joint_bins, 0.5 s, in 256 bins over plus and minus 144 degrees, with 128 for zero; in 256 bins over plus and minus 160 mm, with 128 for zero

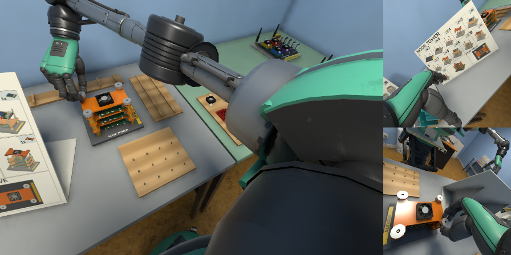R joints 87 12 -63 26 99 -108 -112, 583 -143 119, -2 2 -100, -63 77 3, 18, tips 15 31 125, 24 64 125, 6 63 125, -10 40 66, -21 40 59. L joints 59 116 -50 126 115 -48 -17, 383 372 213, 0 0 -100, -88 48 0, 96, tips 15 12 123, 21 -106 124, 4 -106 125, -13 -107 122, -28 -104 102. Torso joints 238. Base. Head -46 46. Camera 112 -58 483, 38 -50 -78, -71 -70 9

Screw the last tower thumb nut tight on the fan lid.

119 146 131 161 131 149 165 1 129 134 126 127 127 127 128 126 127 128 128 125 129 128 126 128 128 128 128 128 128 128 255 128 128 128 128 128 128 128 128 128 128 128 128 128 128 128 128 128 128 128 128 128
